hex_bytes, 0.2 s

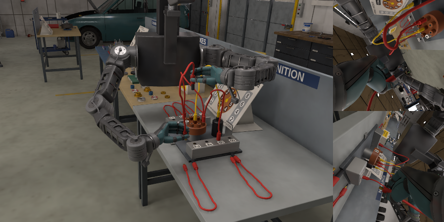R 89 537 1023, 100 5 6, -5 -24 97, 4, tips 15 37 124, 21 57 126, 4 55 125, -13 51 122. L 116 328 1112, -97 14 18, -18 0 -98, 8, tips 16 -37 123, 22 -60 125, 4 -60 125, -12 -55 121. Base. Camera 1500, 1 39 92, 100 -2 0

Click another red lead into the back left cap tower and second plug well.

7819537FE800800800FFF8008008008008008008008008008008008007D884582C7FD7FD818FFF800800800800800800800800800800800800800800800
